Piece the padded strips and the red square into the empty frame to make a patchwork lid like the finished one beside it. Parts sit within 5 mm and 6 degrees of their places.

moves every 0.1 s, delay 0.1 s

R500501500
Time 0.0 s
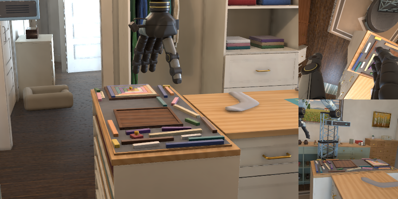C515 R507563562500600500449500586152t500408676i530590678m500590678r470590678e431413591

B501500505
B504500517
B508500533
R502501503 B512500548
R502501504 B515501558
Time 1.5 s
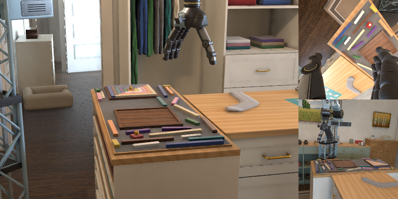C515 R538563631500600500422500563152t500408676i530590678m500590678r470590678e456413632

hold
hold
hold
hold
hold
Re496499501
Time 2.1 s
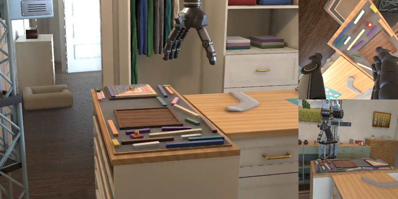C515 R538563631500600500422500563152t500408676i530590678m500590678r470590678e456413632

R500500500
Re494501501
Re493501501
Re493503501
Re492502502
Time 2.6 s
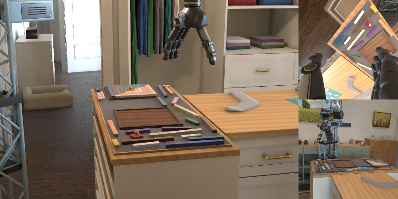C515 R538563631501600500422500563152t500408676i530590678m500590678r470590678e454415632

Re492504502
Re491505502
Re490505502
Re490506502
Re490507502
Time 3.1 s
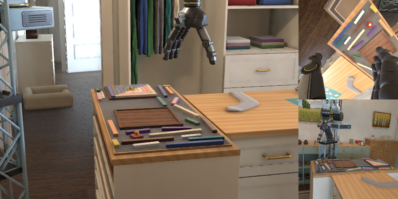C515 R538563631501600500422501563152t500408676i530590678m500590678r470590678e452418633

Re489507502
Re489508502
Re489509502
R500500500e489509503
Re489509503
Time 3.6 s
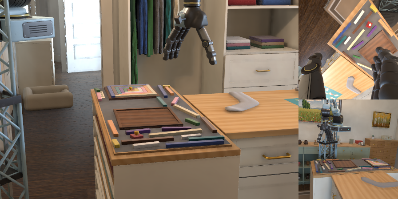C515 R538563631501600500422501563152t500408676i530590678m500590678r470590678e447423634

Re490510503
Re490510503
Re490511503
Re490511503
R500501500e490511503
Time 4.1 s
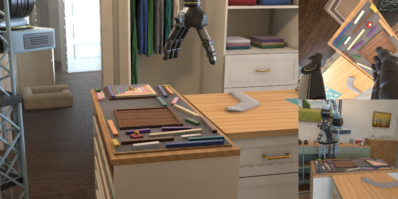C515 R538563631501600500422501563152t500408676i530590678m500590678r470590678e442431635

Re490511503
Re490512504
Re490513504
Re490513504
Re491513503
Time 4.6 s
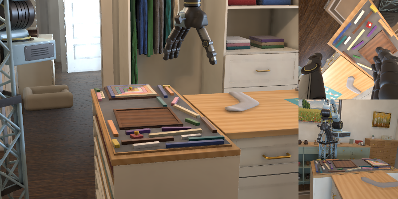C515 R538563631501600500422501563152t500408676i530590678m500590678r470590678e437438637

Re491513503
Re491514503
R500502500e491515504
Re491515504
Re492515504
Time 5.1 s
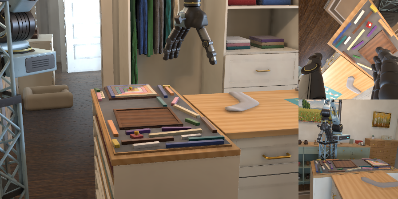C515 R538563631501600500422500563152t500408676i530590678m500590678r470590678e434444638

Re493513503
Re494511503
Re495509503
Re495508502
Re496507502
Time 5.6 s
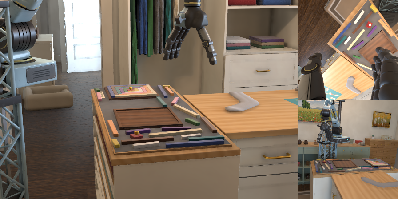C515 R538563631500600500422500563152t500408676i530590678m500590678r470590678e431451639

hold
Re497505501
R500502500
hold
hold
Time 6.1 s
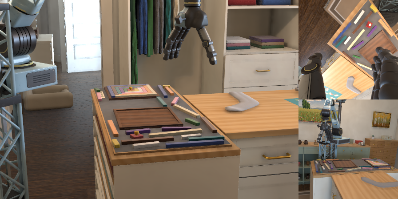C515 R538563631500600500422500563152t500408676i530590678m500590678r470590678e430454640

hold
hold
Ri500504499r500504499
Ri500514494r500514494
Ri500522488r500522488
Ri500521488r500522487
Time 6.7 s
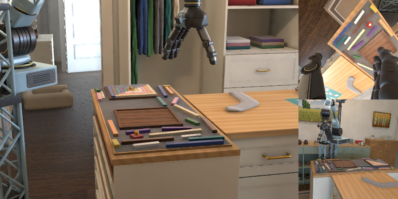C515 R538563631500600500422500563152t500408676i530602673m500590678r470602673e430454640

Ri500516489r500517489
Ri500514489r500514489
Ri500506495r500510492
Rr500505495
Rt500501500i500508493r500505495
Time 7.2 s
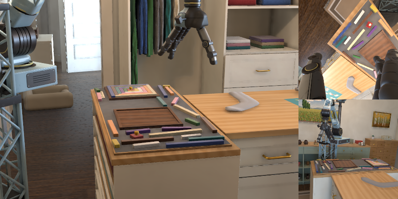C515 R538563631500600500422500563152t500407676i530618663m500590678r470621660e430454640

R499502504t500504500m500496500
R498502510500499500500t500507500m500493500
R498502519500497500500t500510500m500490500
R497503527500496500500t500511500m500490500
R496504533500495500500t500510500m500489500
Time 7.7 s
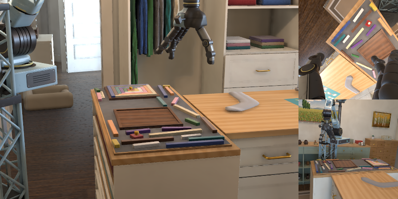C515 R537564638500600500420500560139t500417676i530622659m500580679r470620661e429453642

R495505538500495501500t500508499m500489499
R495506541500495501500t500506499m500490499
R496508542500495500500t500506499m500490499
R496509542501494500500t500506500m500490500
R495509541501494501500t500508500m500489500
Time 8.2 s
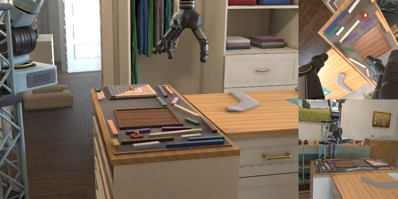C515 R535566657500600500415500553115t500427676i530623659m500565678r470620661e430452648

R495510541501494501500t500508500m500488500
R495511541500495500500t500509500m500488500
R496511541500495500500t500509500i500502498m500488498
R496512541500494500500t500509500m500488493
R495514540501494501500t500509500m500488488
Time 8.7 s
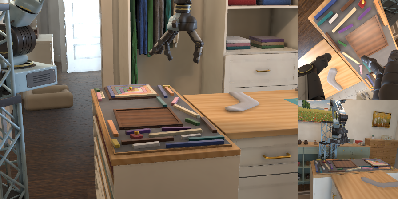C515 R533571679499600500411499545087t500437676i530622659m500548677r470620661e432452654

R495513541501494501500t500509500m500489485
R496513541501495500500t500509500m500490489
R496514541500495500500t500509498m500490494
R495515541500494500500t500510493m500490498
R495516541500494500500t500512488m500490499
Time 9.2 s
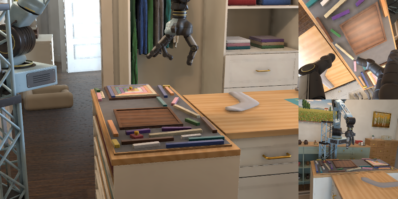C515 R530578700498600500406498535058t500450675i530622660m500531661r470620661e437454661

R495516541501495500500t500512484m500494500
R496516541501495500500t500511487m500494499
R496517541500494500500t500509492m500496500
R495518541500494500500t500507497
R495518541501494501500t500506500m500498500
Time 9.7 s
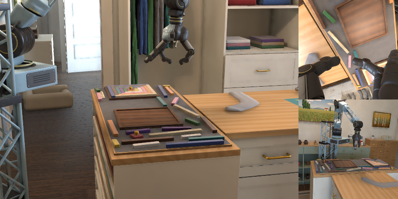C515 R528587724498600500403498524029t500468657i530622660m500521660r470620661e445460672

R496518540501495501500t500505501
R496519541500495500500t500506501
R495520542500494500500t500505500
R495520542501494500500t500505500
R495520540501494500500t500500499m500499500
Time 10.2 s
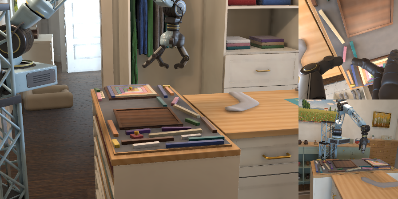C515 R525597745496600500401496514022t500475658i530622660m500520660r470620661e453468683

R495520541500495500500t500503498i500501499m500494497r500503497
R495521542500495500500t500501500i500503497m500499500r500505495
R496522541500494500500t500502500m500498499r500505495
R496522540501494500500i500505496m500503501r500508493
R495522541501495500500t500502501
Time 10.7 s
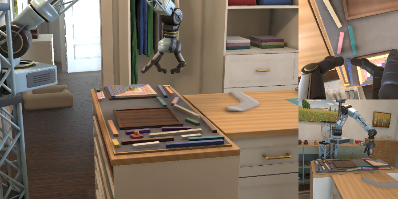C515 R523607767495600500400495504017t500477657i530622660m500517659r470620662e460478696

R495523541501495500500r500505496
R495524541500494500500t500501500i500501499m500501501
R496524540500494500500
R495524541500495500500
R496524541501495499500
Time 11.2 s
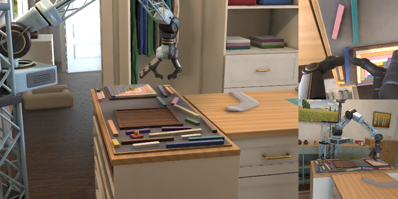C515 R521619788494600499400494494018t500478658i530625657m500519660r470624657e465491711

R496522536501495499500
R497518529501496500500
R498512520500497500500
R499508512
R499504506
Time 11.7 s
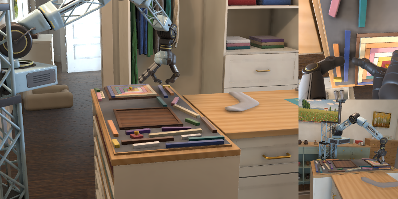C515 R519627802494600499401494488018t500478658i530625657m500519660r470624657e466501720

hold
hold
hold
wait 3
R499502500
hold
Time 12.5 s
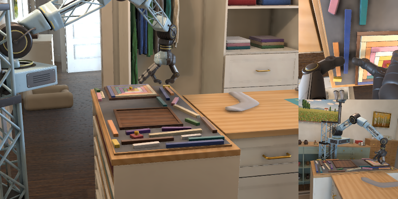C515 R519627803495600499401495488018t500478658i530625657m500519660r470624657e466501722

hold
hold
R512504500501499498500
R525506500501499495500
R542507499502500492500
R552505500502500490500
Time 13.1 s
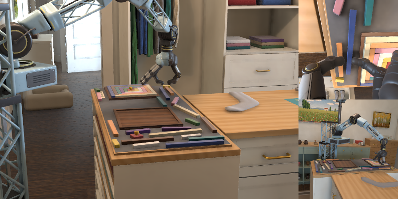C515 R526629803499600500401499487018t500478658i530625657m500519660r470624657e467505722

R555503499501500489500
R550502499501500490500
R535501500501500492500e504511500
R521502500501500495500e502507499
R509509500
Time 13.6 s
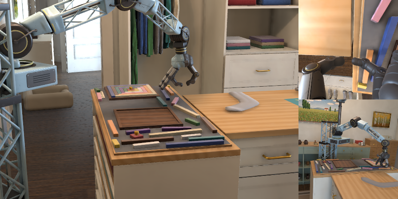C515 R549630802513599502402513487018t500478658i530625657m500519660r470624657e470513724

R503514501
R500515500
R500510499
R500505495r500501499
R501504489
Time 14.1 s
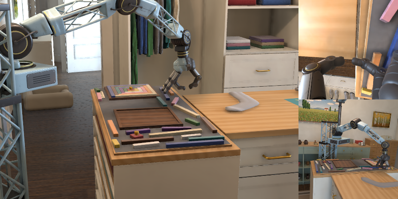C515 R551635802515599502402515487018t500478658i530625657m500519660r470625657e471517725

R502503481
R503502476
R503502475i500498502r500498501
R503503477r500498502
R502502483
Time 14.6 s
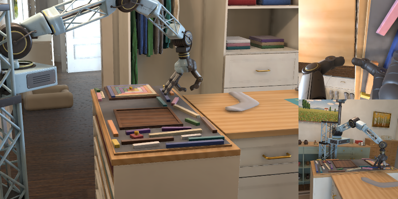C515 R552635792514599502402515488018t500478658i530626655m500519660r470626655e472512717

R501502490i500499501r500497502
R501499496i500499500r500498502
R501495498
R500489499r500498502
R498485499r500499501
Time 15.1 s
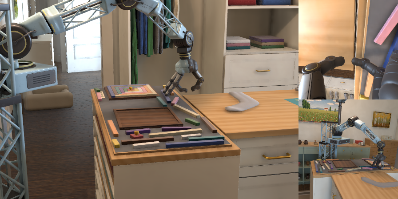C515 R553633788515599502402515488018t500478658i530622659m500519660r470625657e472509715

R489487496500500503500
R479490490499500507500i500505496r500501499
R464494481498500512500
R452495476498500516500
R450497475498500517500
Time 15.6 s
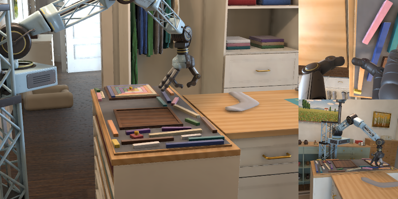C515 R544628784506600501401506487018t500478658i530622659m500519660r470624657e471503711

R456499478498500516500
R468501485498500512500
R480501491499500508500
R491501495
hold
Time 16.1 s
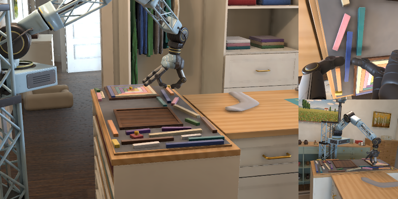C515 R524627775485599498402485487018t500478658i530624658m500519660r470625657e471499702

hold
hold
hold
hold
R498506507
R497512514
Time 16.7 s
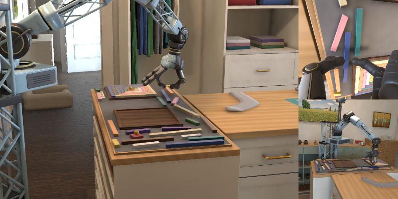C515 R524627774483599498402483488018t500478658i530624658m500519660r470625657e472499702

R496518520
R497520522500501500500
R497521520
R497520515
R498516508500500500500
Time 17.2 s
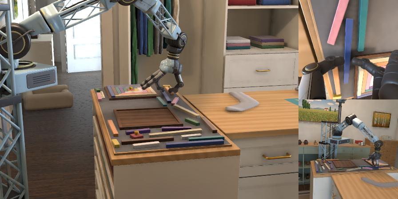C515 R522636784483598498402482489018t500478658i530624658m500519660r470625657e473508710

R499511502
R500506500
hold
R500501500
hold
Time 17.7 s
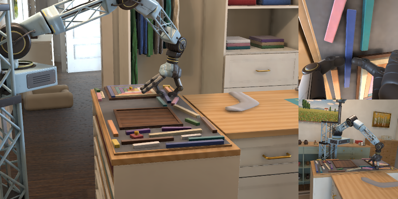C515 R522640785483598498402482489018t500478658i530624658m500519660r470625657e474510711

Rt500502500i500501499m500498500
Rt500505500m500495500
Rm500495500
Rt500504500m500498500
Rt500500499i500501499m500497498r500499501
Rt500501498i500498502m500496497r500494505
R499501500i500495504r500493506
R500497500t500502499i500494505m500495498r500493506
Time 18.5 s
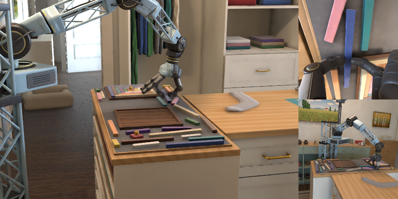C515 R522640785483598498402482489013t500480658i530620661m500517660r470621661e474510711

R500492500i500495504r500492506
R500487500r500493506
R500483499500501500500
R500481494500506500500t500503499i500500499r500495503
R500481486500513500500r500499501
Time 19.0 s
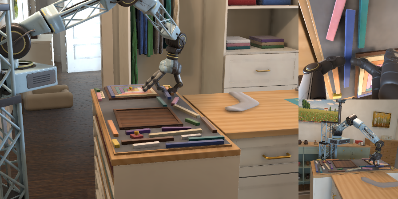C515 R522633785483598499402483492013t500480658i530613667m500516660r470612668e472505709

R501485476500521500500
R501489469500529500500i500503498r500498501
R500494463500536500500r500501499
R500497458499540500500
R500499455499542500500r500499500
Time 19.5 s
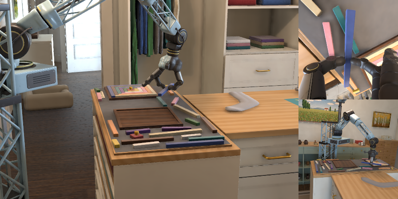C515 R522627768485599508412483545013t500480658i530613667m500516660r470611668e468490698

R500500455499542500500
R500501455499542500500
R499501456499542500500r500496502
R499501456499542500500
R499500456499542500500
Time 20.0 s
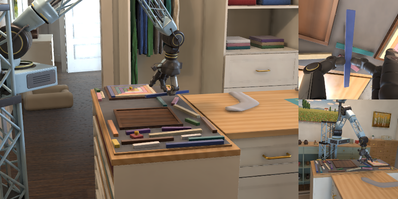C515 R522627747494599514462484591013t500480658i530613667m500516660r470607670e461479691

R500500456499542500500
R500501457499542500500
R499501457499542500500
R499501457498541500500
R500501457498541501500
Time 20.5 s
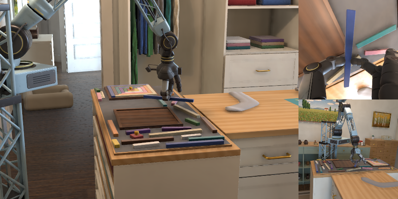C515 R522627722506599513543485589013t500480658i530613667m500516660r470606670e452468689

R500501457499542501500
R500501457499542500500
R500500458498541500500
R500500465498535501500
R500501472499528501500
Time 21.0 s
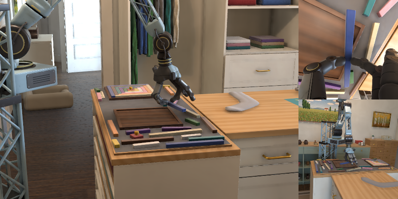C515 R522627700512599505592487537013t500480658i530613666m500516660r470606670e448465693

R500501481499518500500
R500501490499510500500
R500501496499504500500
hold
hold
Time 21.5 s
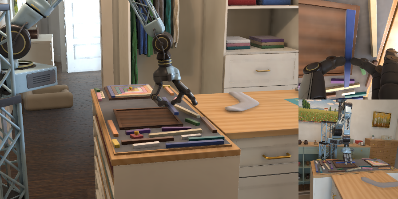C515 R523627695512599502597487519013t500480658i530613666m500516660r470606670e447465695

hold
hold
R501508502500501500500
R501515504
R501518505500501500500
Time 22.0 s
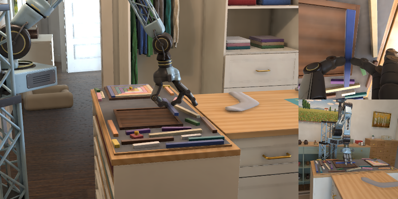C515 R523630695512599502598487518013t500480658i530613666m500516660r470606670e449467696

R502517503
R500517502
R500517502
R500512504
R499506506
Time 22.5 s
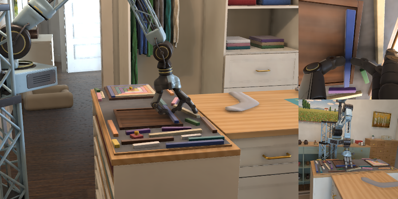C515 R523637697512599502598487518013t500480658i530613666m500516660r470606670e453472697

R500502506t500503498m500497499
R502503503
R503503500
R504503500
hold
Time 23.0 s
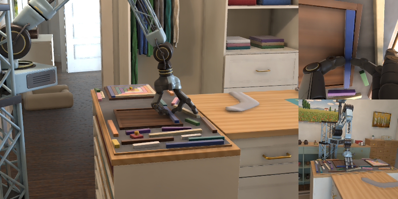C515 R524638699513599502598487518013t500480658i530613666m500516659r470606670e454473698

hold
hold
hold
R500501499500501500500t500502499m500499500
R500500499t500499500m500499500
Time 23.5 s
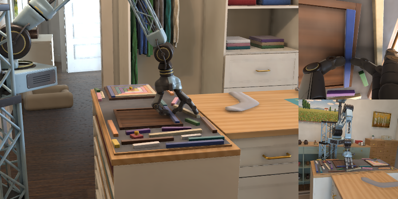C515 R524638699513599502598487517013t500480658i530613666m500516660r470606670e454473699

R500495499m500501500
R500489498500499500500
R501482492500495500500t500498500i500502498m500503500r500503498
R502480482500490500500t500497500i500506495m500504500r500511493
R504482468500484500500t500498500r500513491
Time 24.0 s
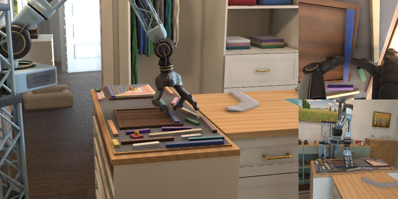C515 R525631695513599503596487524017t500478658i530613667m500518660r470609669e451469694

R505487458501480501500i500506495r500512491
R505493454501477501500i500505496r500509493
R505497453500477501500i500505496r500507495
R505499453500477500500
R505501452500476500500i500505496
